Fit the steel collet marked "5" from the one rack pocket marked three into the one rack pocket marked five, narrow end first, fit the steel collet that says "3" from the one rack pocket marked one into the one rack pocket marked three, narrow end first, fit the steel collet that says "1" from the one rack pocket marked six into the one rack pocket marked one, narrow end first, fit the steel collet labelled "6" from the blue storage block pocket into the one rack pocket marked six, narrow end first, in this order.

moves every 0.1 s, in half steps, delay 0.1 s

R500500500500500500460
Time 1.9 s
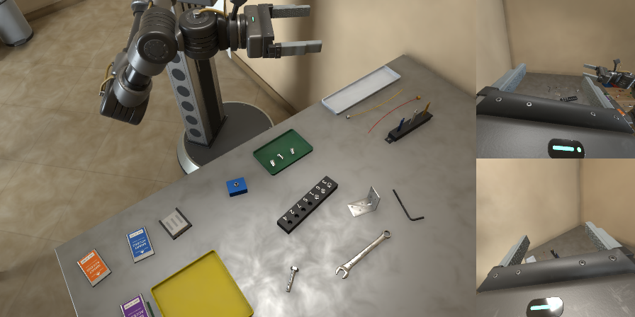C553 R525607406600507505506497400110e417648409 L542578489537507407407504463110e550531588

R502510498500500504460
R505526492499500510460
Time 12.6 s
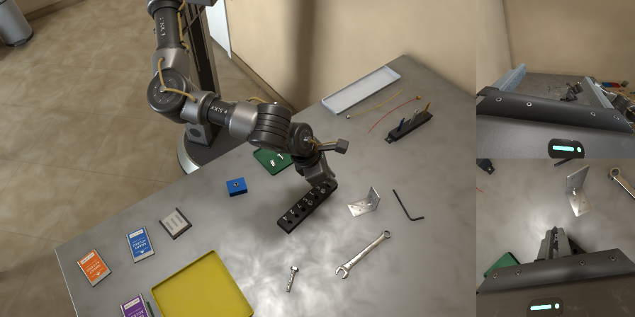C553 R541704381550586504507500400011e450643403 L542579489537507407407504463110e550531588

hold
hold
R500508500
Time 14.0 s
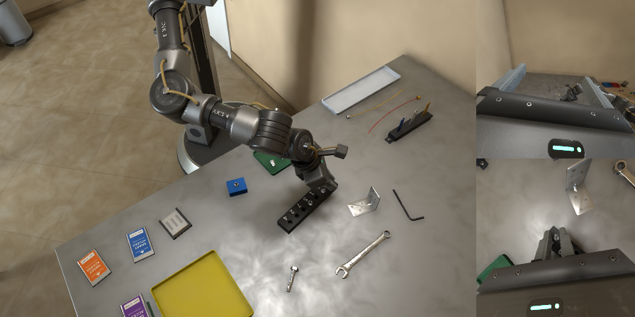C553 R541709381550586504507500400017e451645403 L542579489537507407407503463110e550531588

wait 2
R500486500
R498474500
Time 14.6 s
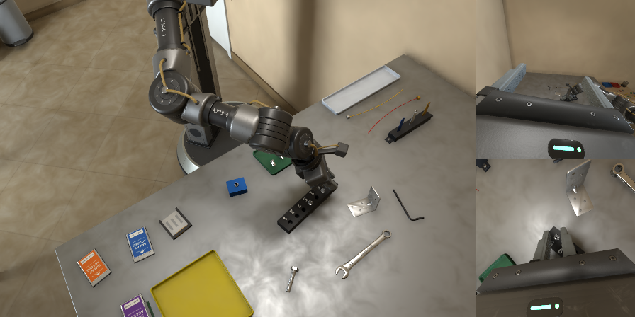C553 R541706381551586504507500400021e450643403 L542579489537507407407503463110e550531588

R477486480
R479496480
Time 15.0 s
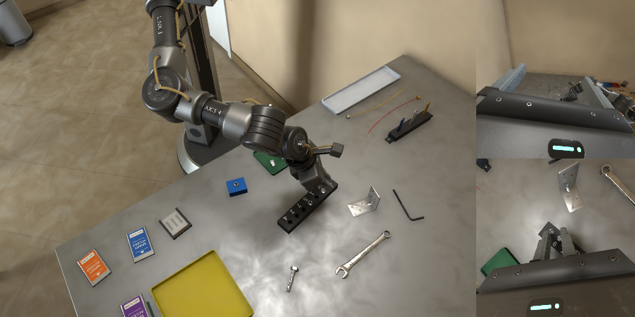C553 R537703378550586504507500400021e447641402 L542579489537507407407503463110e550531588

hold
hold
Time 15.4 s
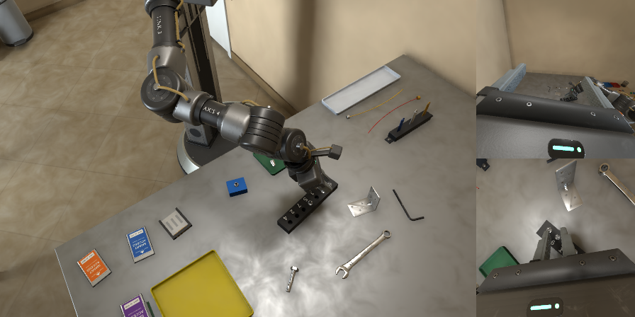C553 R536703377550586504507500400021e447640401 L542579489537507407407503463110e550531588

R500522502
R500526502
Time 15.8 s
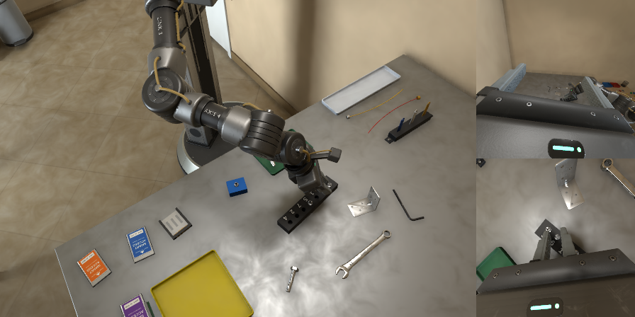C553 R536707377550586504507500400021e447642402 L542579489537507407407503463110e550531588

hold
hold
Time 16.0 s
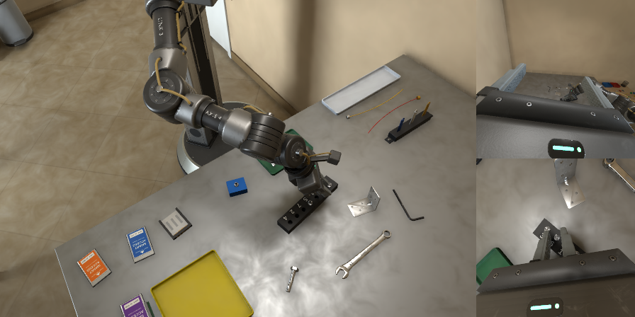C553 R536708377550586504507500400021e448643402 L542579489537507407407503463110e550531588

R500500500498500500480
hold
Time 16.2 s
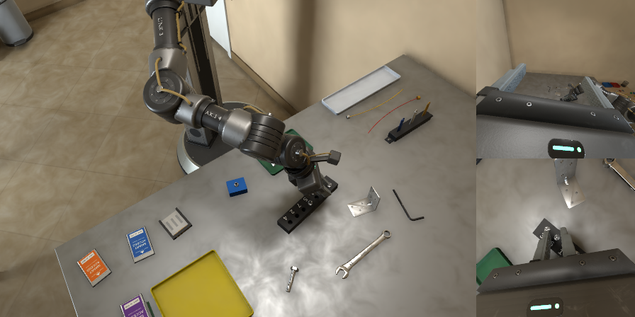C553 R536708377551586504507500400021e448643402 L542579489537507407407503463110e550531588

hold
hold
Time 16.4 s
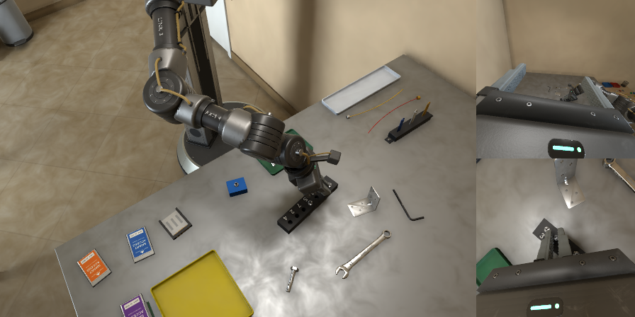C553 R536708377551586503507500400011e447643402 L542579489537507407407503463110e550531588

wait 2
R500484500
R498468500
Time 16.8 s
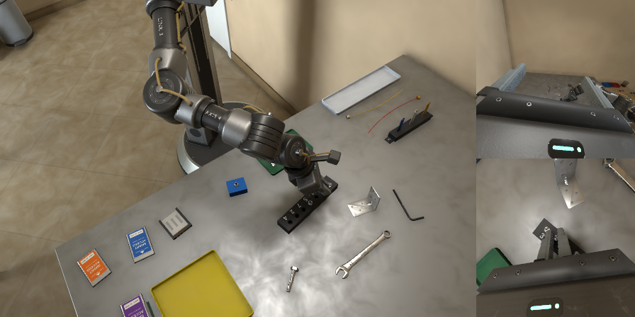C553 R536708377551586503507500400011e447643402 L542579489537507407407503463110e550531588

R489462491
R479472482
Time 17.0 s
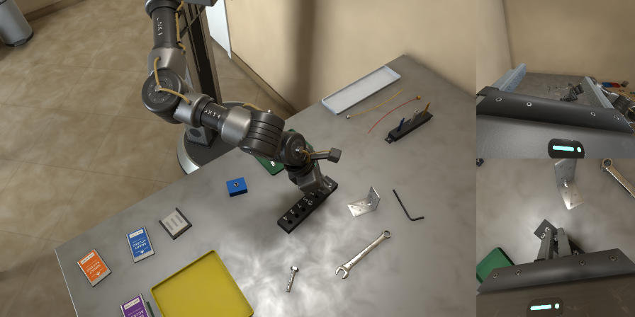C553 R536706377551586503507499400011e447641402 L542579489537507407407503463110e550531588

R477492478
R483512483502500500500
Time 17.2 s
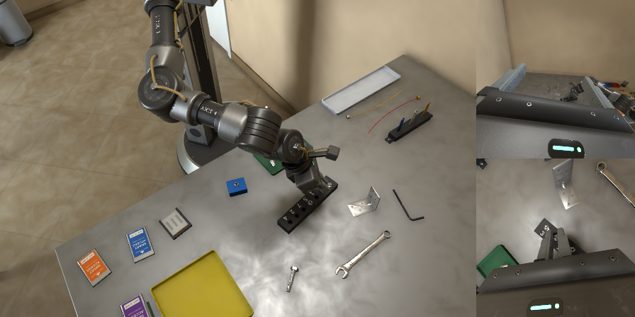C553 R534702375551586503507499400011e445639401 L542579489537507407407503463110e550531588

R491514489
hold
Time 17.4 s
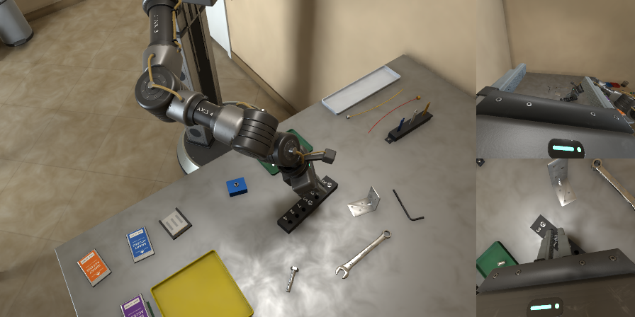C553 R532703373551586504507500400011e445639401 L542579489537507407407504463110e550531588

hold
R500500502
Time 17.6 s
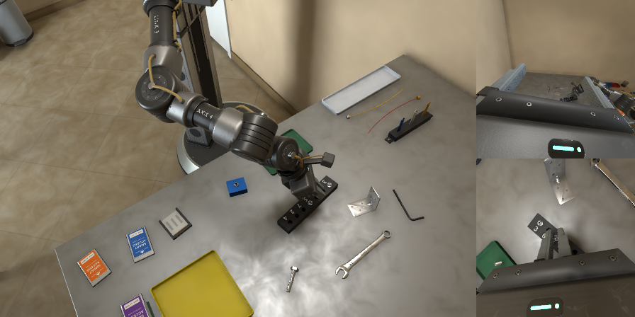C553 R532704373551586504507500400011e445639401 L542579489537507407407504463110e550531588

hold
hold
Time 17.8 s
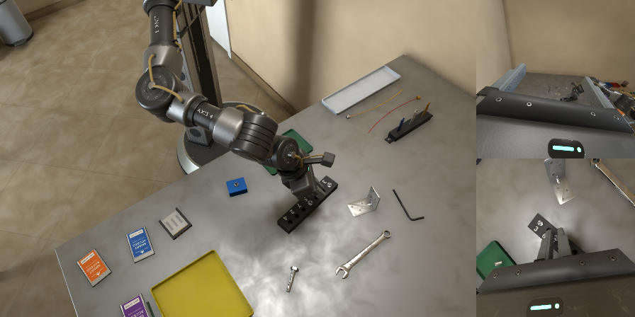C553 R532704373550586504507500400011e445639401 L542579489537507407407503463110e550531588

R500508500
R498518500
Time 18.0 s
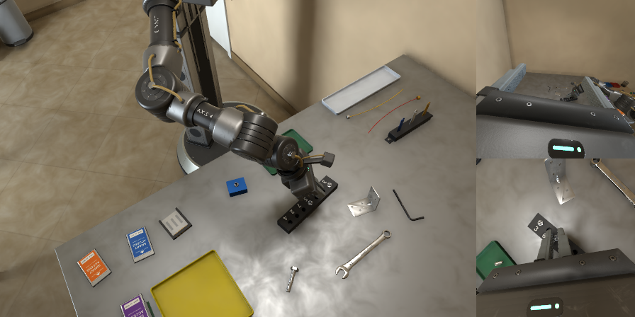C553 R532704373550586504507500400011e445639401 L542579489537507407407504463110e550531588

R498522502
R500518502
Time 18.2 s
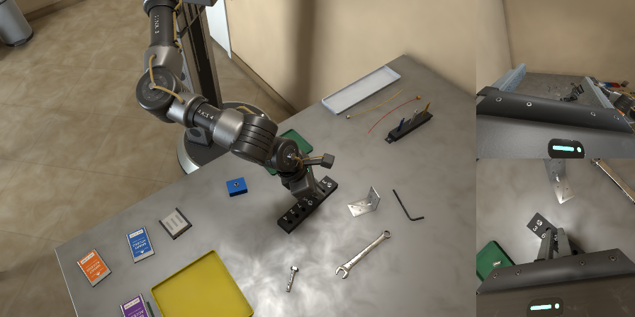C553 R532706373550586504507500400011e445640401 L542579489537507407407503463110e550531588

R500512502
hold
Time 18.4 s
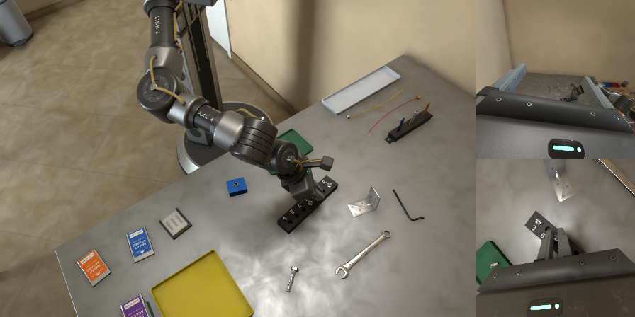C553 R532708373550586504507500400011e445641402 L542579489537507407407504463110e550531588

hold
R500500500500500500510
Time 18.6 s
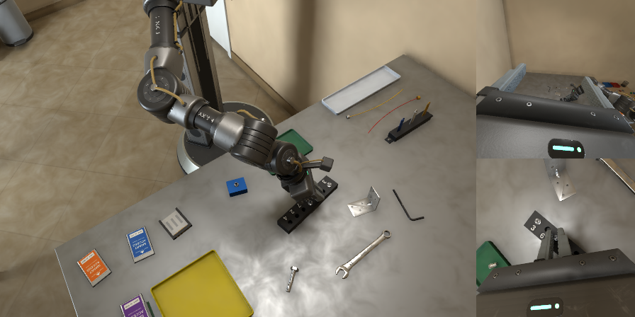C553 R532709373551586504507500400011e445641402 L542579489537507407407503463110e550531588

hold
hold
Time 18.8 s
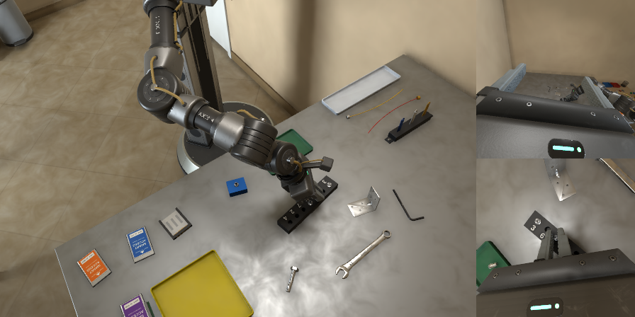C553 R532709373551586504507500400016e445641402 L542579489537507407407503463110e550531588

hold
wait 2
R500484500
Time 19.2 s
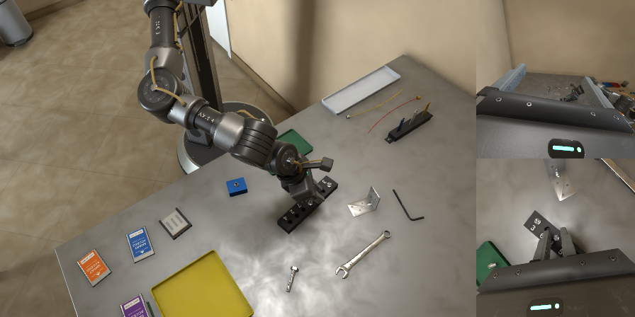C553 R532709373551586504507500400021e445641402 L542579489537507407407503463110e550531588

R496468502
R484456505500504500500
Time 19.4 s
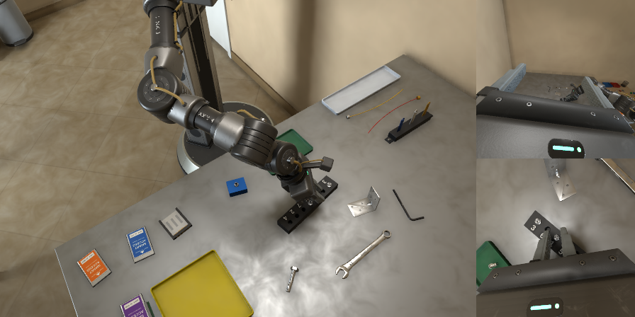C553 R532708373551586504507500400021e445641401 L542579489537507407407503463110e550531588

R467456508500508502500e454482495
R445462510500514500500e430478495
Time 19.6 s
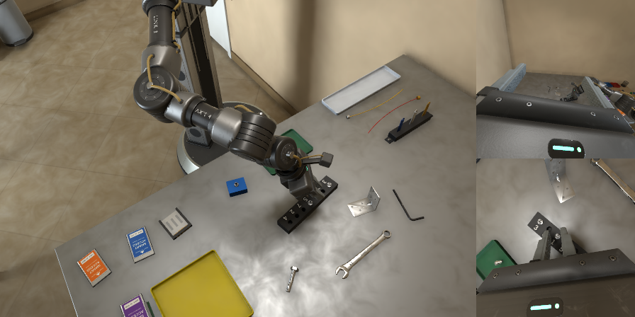C553 R531703374551586503506500400021e442639401 L542579489537507407407503463110e550531588

R429474517500518500500
R412486520500522500500
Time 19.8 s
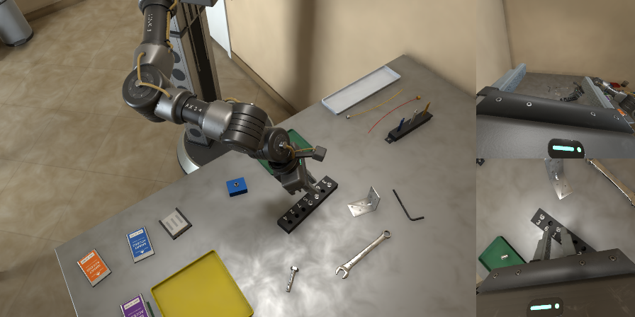C553 R526699374550586501501500400021e436637400 L542579489537507407407503463110e550532588

R404492521500522500500e394404498
R400496523500524500500e420348492
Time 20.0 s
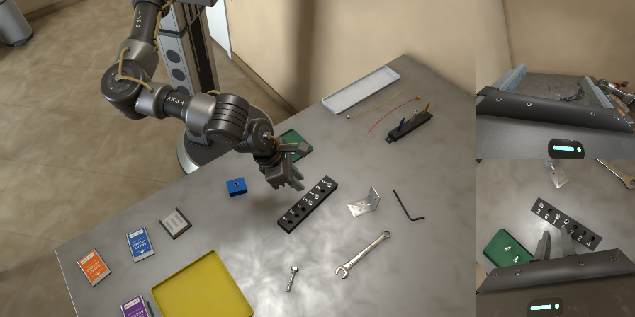C553 R517698376550586496493500400021e425631400 L542579489537507407407503463110e550532588

R400498527502524500500e458310493 Le498498498
R402502529502522500500
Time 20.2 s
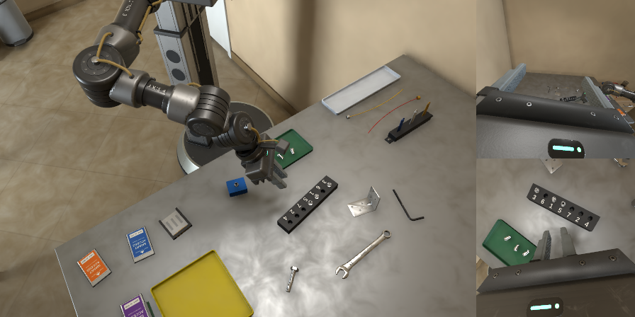C553 R506697378549587491484499401021e415617400 L541578489537507407407504463110e550531588

R402504525502522500500
R413510518500522500500
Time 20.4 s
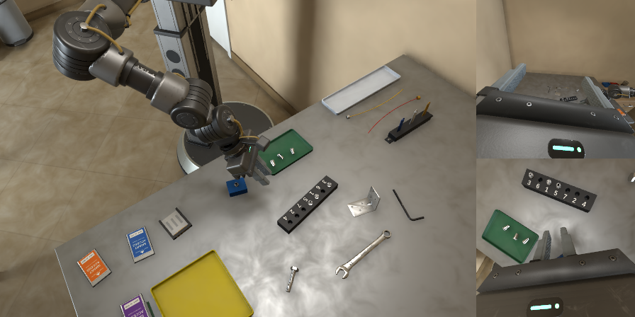C553 R496698382548587488477500403021e415598399 L542579489537507407407504463110e550531588

R429518513500518500500
R451526509500512500500
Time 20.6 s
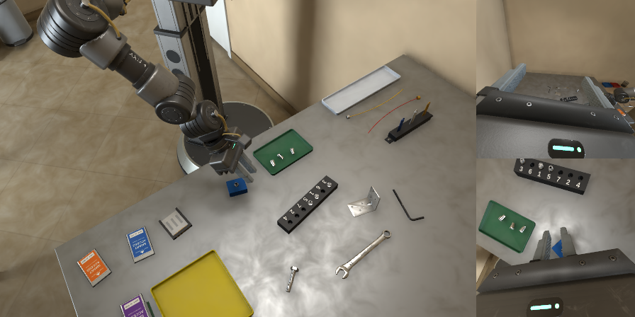C553 R489698384547587486471500404021e415588400 L542579489537507407407503463110e550531588

R472528506500506500500
R490518503
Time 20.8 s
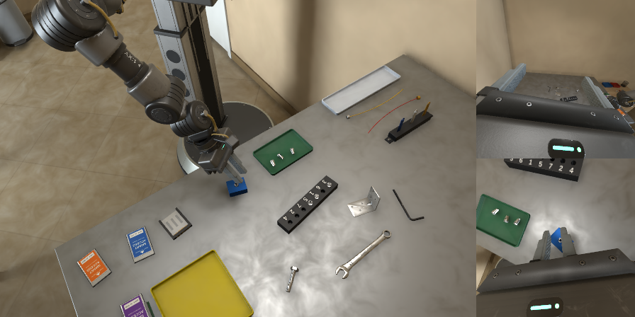C553 R481701385546587482464500407021e415587401 L542578489537507407407504463110e550531588

R498508502 L502500502
R500500500
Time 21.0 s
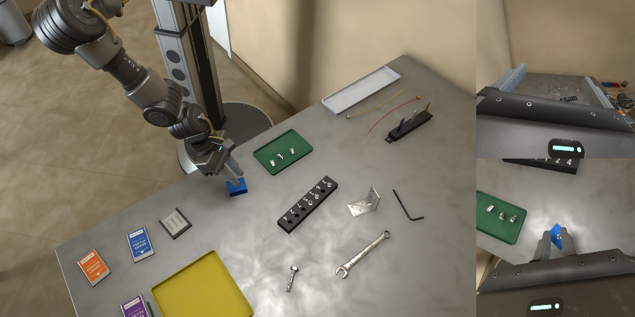C553 R480703385546587482463500407021e415589400 L542579489537507407407504463110e550531588

hold
hold
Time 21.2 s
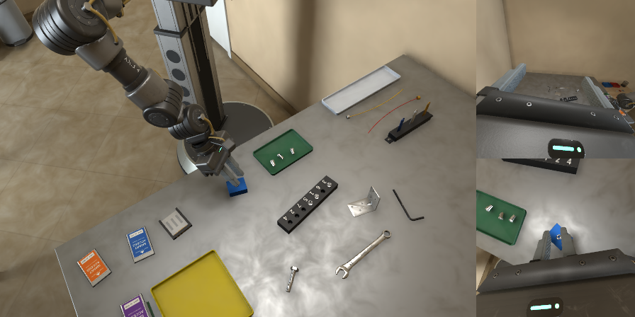C553 R480703385546587482463500407021e414589400 L542579489537507407407503463110e550531588

R500512498
R498522498
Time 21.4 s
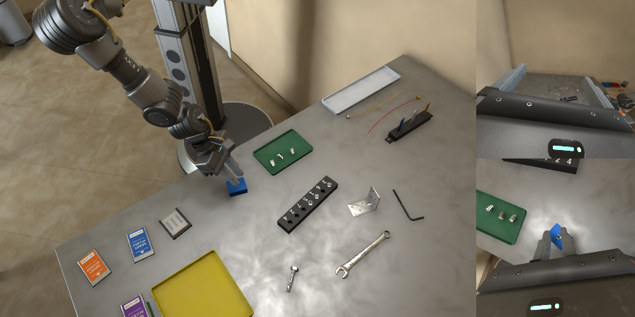C553 R480703385546587482463500407021e414589400 L542579489537507407407503463110e550531588

R498526500
R498522498
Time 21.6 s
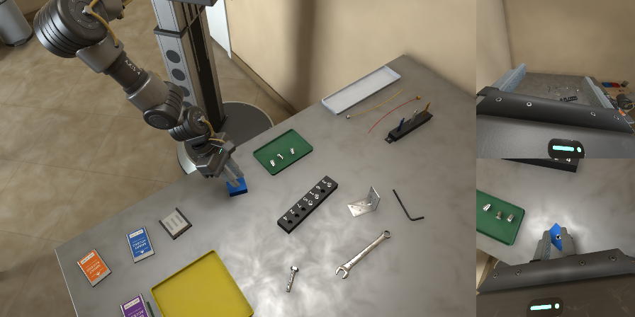C553 R480705385546587482463500407021e414591400 L542579489537507407407503463110e550531588

R498514498
hold
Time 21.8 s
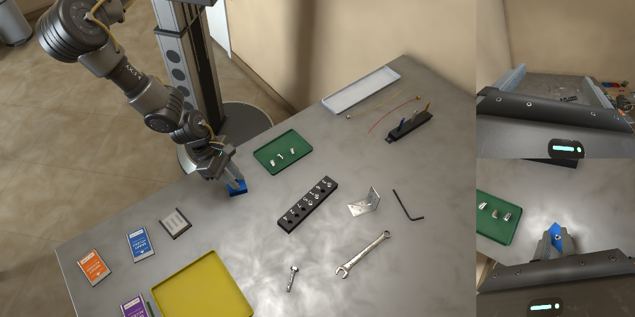C553 R480708385546587482463500407021e414594400 L542579489537507407407504463110e550531588

hold
R500498502500502500480
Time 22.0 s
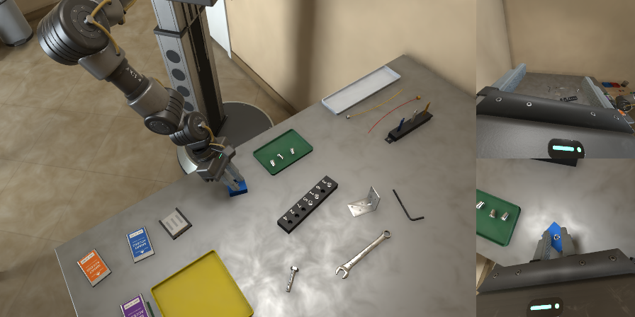C553 R479709385546587482463500407021e414595400 L542579489537507407407504463110e550531588

hold
R500500500500500500500
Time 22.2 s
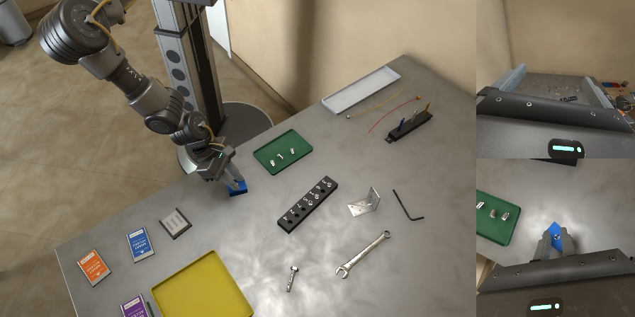C553 R479709385546587482463500407021e414594400 L542579489537507407407503463110e550531588

R500500500
hold
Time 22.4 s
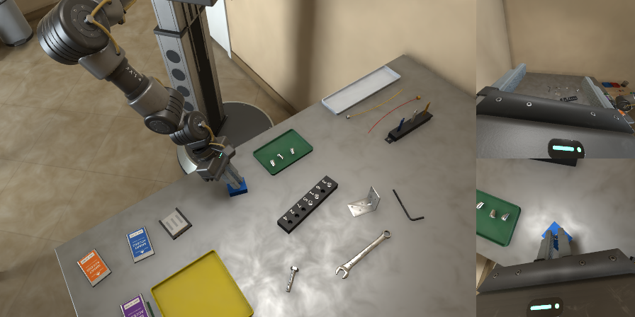C553 R479709385546587482463500407011e414594400 L542579489537507407407503463110e550531588

hold
R500482500
R504464500
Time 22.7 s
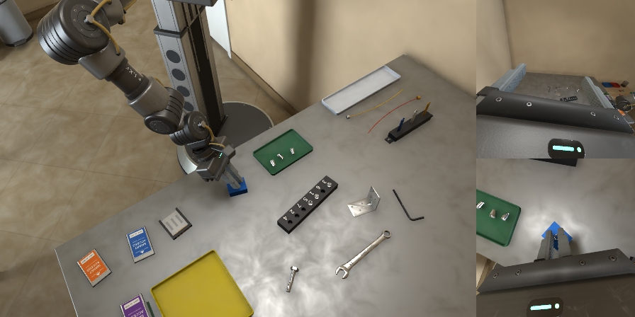C553 R479708385546587482463500407011e414594400 L542579489537507407407503463110e550531588

R520454499500496500500
R538456497500490500500
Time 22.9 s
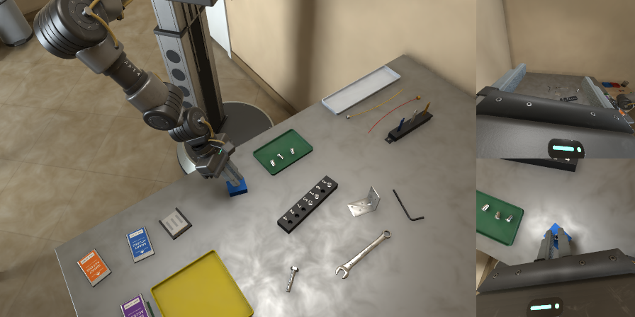C553 R480704385546587482463500407011e414591400 L542579489537507407407504463110e550531588

R563464492500486500500
R583476488500482500500
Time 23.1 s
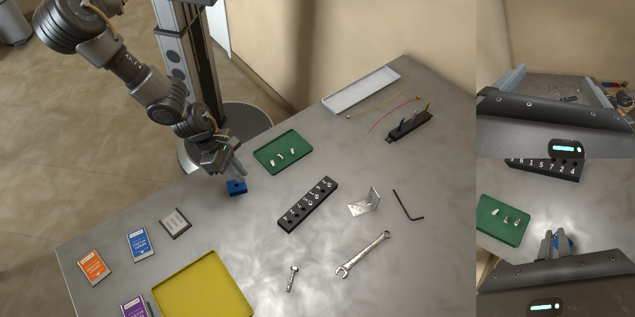C553 R485700384547587483467500406011e415588400 L542578489537507407407503463110e550531588

R597490487500478500500
R601496485500478500500
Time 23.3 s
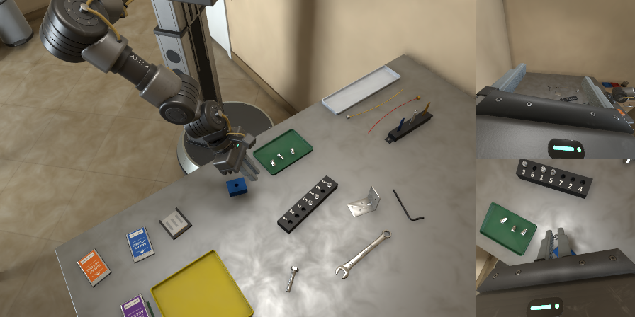C553 R494698383548587487474500403010e415592400 L542578489537507407407503463110e550531588

R601498483500478500500
R597498487500478500500e557682512
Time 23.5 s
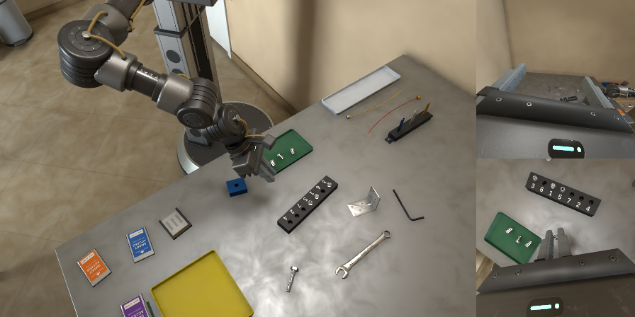C553 R504697381549587491482500402010e414607399 L542579489537507407407504463110e550531588

R601502491500478502500e598636509
R609506492500476502500e620580501
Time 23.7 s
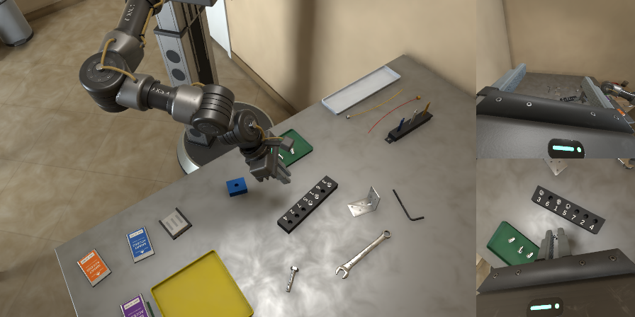C553 R514697380550587495490500401010e419626400 L541578489537507407407504463110e550531588

R601512491500478502500
R583518490498482500500
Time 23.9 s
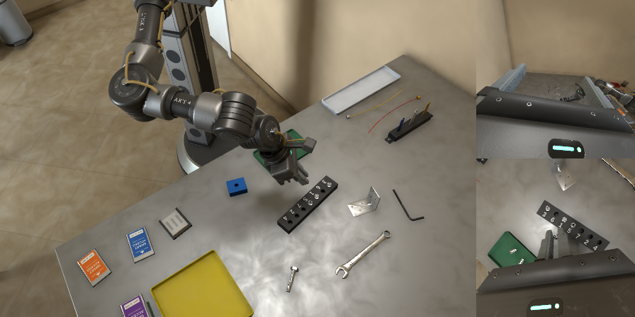C553 R525698379550587500498501400010e431636401 L542579489537507407407504463110e550531588

R557526494498488500500
R532530496498492500500
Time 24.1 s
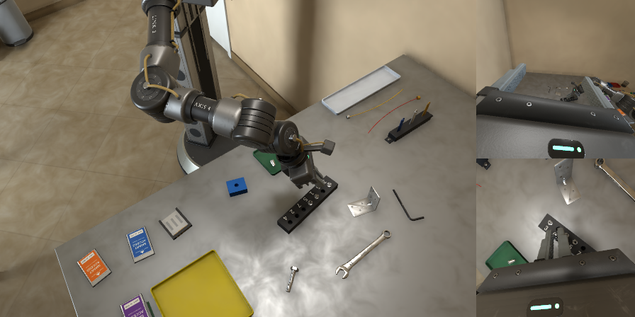C553 R533700378549587503505500400010e442639401 L542579489537507407407503463110e550531588

R512522497
R502510498
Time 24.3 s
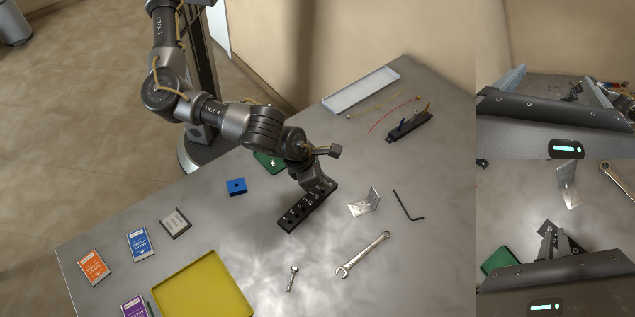C553 R536704378549587504507500400010e447641401 L542579489537507407407504463110e550531588

hold
R500500502
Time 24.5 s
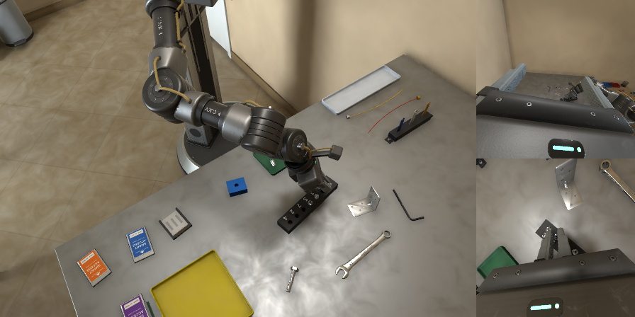C553 R536704377549587503507500400010e448641402 L542579489537507407407504463110e550531588

hold
R500502500
R500510500
